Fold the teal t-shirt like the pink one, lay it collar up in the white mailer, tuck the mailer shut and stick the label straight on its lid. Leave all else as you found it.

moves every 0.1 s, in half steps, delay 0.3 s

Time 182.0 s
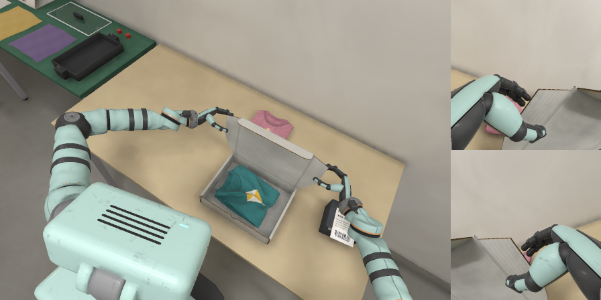C557 R586683350424521561562501578045t513511604i517568606m503568605e595659234 L513683396587521456455499411044t513489604i518432605m503432605e399656366

R498496499500502500500t500503500i500497500m500498500 Lt500497500i500502500m500502500
Rt500500501i500498500m500498500 L499498497501498498500t500500501i500501500m500502500
R499496497500502500500t500503500i500495500m500495500 Lt500497500i500504500m500505500
Rt500503500i500495500 L496496498500498500500t500498500
R499496497500502500500t500504500i500495500m500495500 Lt500495500i500504500m500505500
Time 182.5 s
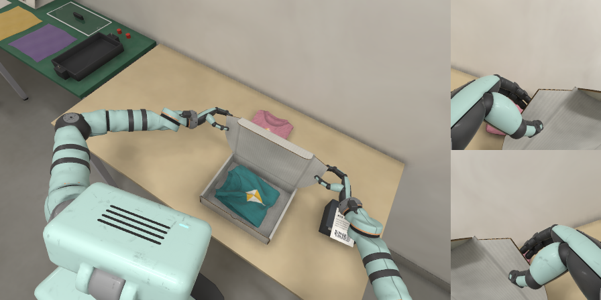C557 R586683350424521562564501577030t513519604i517561605m503562605e596659233 L512683397588521457457499410030t513481604i518439605m504438605e398657366

Rt500504500i500496500m500495500 L499498497500498500500i500504500m500505500
R499496497500502500500t500503500i500495500m500495500 L499498497t500496500i500504500m500505500
Rt500504500m500495500 L498496499500498500500t500496500i500504500m500505500
R499498497500502500500i500495500m500495500 Lt500495500i500504500m500505500
Rt499504500i500496500m500496500 L497498496500498500500i500504500m500504500
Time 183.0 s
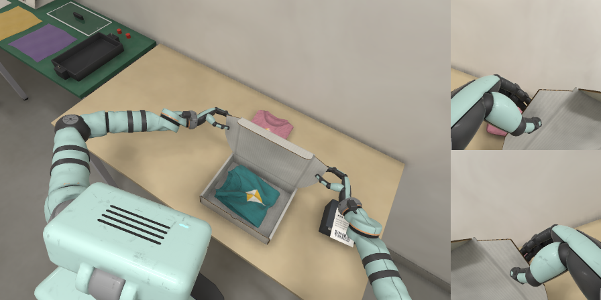C557 R586683350425521563565501576019t513523604i517555605m504556605e596659233 L512683397589521459458499409019t513476605i518444605m504445605e398658365

R499496497500502500500t499504500i500495500m500495500 Lt499495500i500504500m500505500
Rt500504500i500494500m500495500 L499496497501498498500t499495500i500504500m500505500
R497496496500502500500t500504500i500494500m500495500 L499496497t500495500i500504500m500505500
Rt500504500i500495500m500495500 L499498497500498500500t500495500i500504500m500505500
R498498499502502501500t500504500 Lt500500499i500504500m500501499
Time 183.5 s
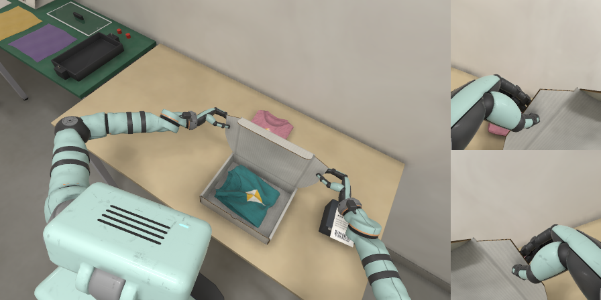C557 R586683350427521565566501575007t513528604i517548606m504549605e596659232 L512683397589521461460499408007t513470605i518450605m504452605e397660365

R498498499t501509497i500492497m500497498 Lt500500499i500505500
R496496498500502500500t503522490i499485493m500494496 L499498497500498500500t501489496i499505498m500505497
R496496496500508500500t505532481i498480488m501490493 L498498495500490500500t503476490i499511494m500509496
R494496495501516498500i498481489m501491495 L497498492500484500500t504466482i498517489m501512494
R493498492501522498500t505533482i499479489m500490495 L496498489500478500500t504467482i499519489m501513493
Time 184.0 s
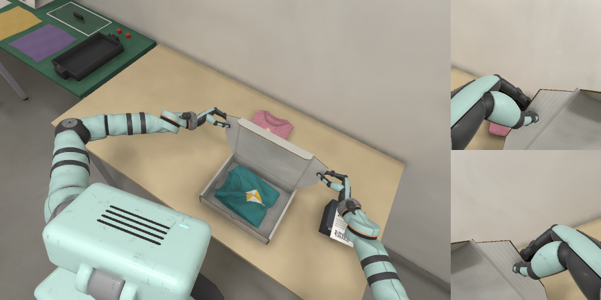C557 R586683350428520566567501574000t513531605i518543606m503544606e595660232 L512683397590521462461499408001t513469605i518455606m503454606e397661365

R493498492500526500500t504531483i498478488m498489494e492544485 L495498488502474501500t504469483m501514493
R490496493500528500500e488560488 L495496488501472498500
R490496493500530500500e484572492 L496498489501470498500m499515492
R491498491500528500500e479572496 L496498489500472500500i499520489
R490498493500524500500e477566502 L496498489500476500500e528562471
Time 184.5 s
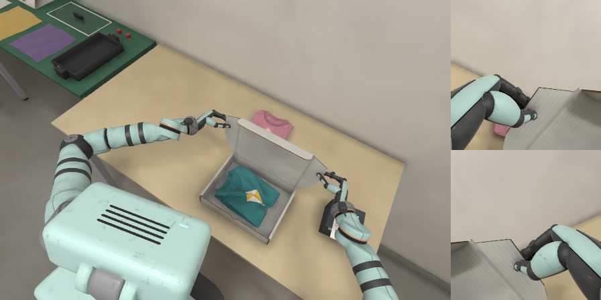C557 R585683349439521577578501562000t513533604i518542605m507543605e595666228 L512683396595522477476499403000t513464604i517455605m506454606e395678360

R489498495503522499500e473568509 L497498487501476498500e531560473
R489496495503524499500e469570513 L497498487501476498500
R489496495500526500500e463572520 L500498487500476500500
R487496496500526500500t505532482m498488493e457572523 L500498487500476500500
R485496495503524499500e453570528 L500498487501476498500
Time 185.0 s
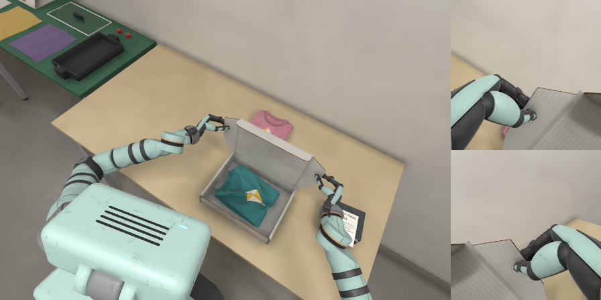C557 R584683347458522588590501543000t513533604i518542605m506543605e589684226 L511683394598522499499500400000t512464604i518455605m502454607e400696352

R485496495503522499500e449566531 L501498485501478498500
R486498497500522500500e447560534 L502498483500480500500t506471483m503517490e550542467
R486496497501522498500e449550535 L504498484500478500500e559546458
R484496496501522498500e446546536 L504498484500478500500e557538461
R483496498503522499500e440546539 L506498483500480500500
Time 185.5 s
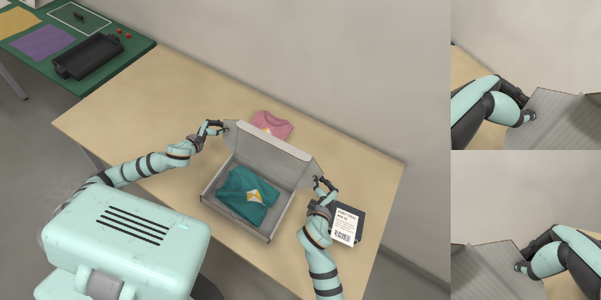C557 R582683345480521596598501520000t512533604i518542605m503544605e578702231 L510683391595521523523500403000t511464604i518455605m502454607e409707346

R482496500500522500500e443536539 L508498484501480498500e556528463
R482496500500520500500e453526537 L508498484501480498500e561528454
R483496503501518498500e454522533 L508498484500480500500t506472485
R483496503501518498500t507531483e454518533 L510498485500482500500
R483496503500516500500e460514531 L509498487500484500500
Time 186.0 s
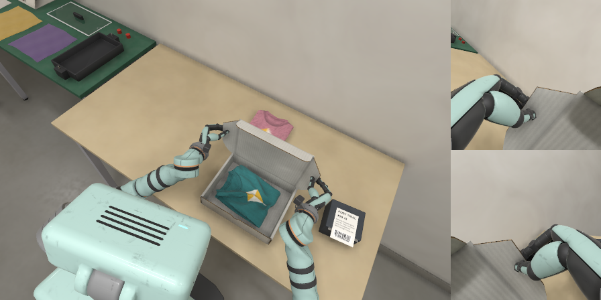C557 R579683344500522598600501500000t512533604i518542605m502544605e564714240 L510683389589521541542500409000t512463604i518455605m502453607e422717335

R482496505500514500500 L509498487500486500500
R484496505501514498500 L511498487501486498500
R484496505503514499500 L511498487501486498500
R484496505502514501500 L511498487500486500500m503518489
R484496505500512500500 L512498488500488500500
